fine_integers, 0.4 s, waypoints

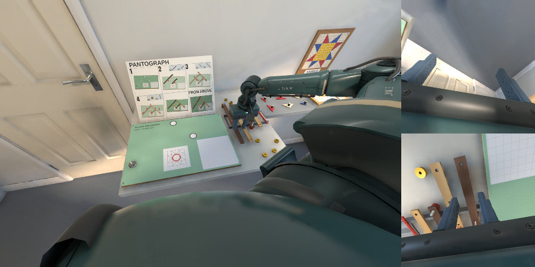R 365 -453 63, 1 -1 -100, 39 92 0, 36. L 415 379 330, 0 0 -100, 0 100 0, 110. Base. Head -35 49. Camera 93 -44 534, 54 -37 -75, -57 -82 0
36532,-45274,6349,6318,30697,-76,3559,41462,37901,32960,-23,31379,32,11000,0,0,0,-6044,8510

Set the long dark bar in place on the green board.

36511,-45379,2752,6500,30793,-66,3559,41501,37885,32949,-21,31383,35,11000,-22,-12,0,-6043,8507
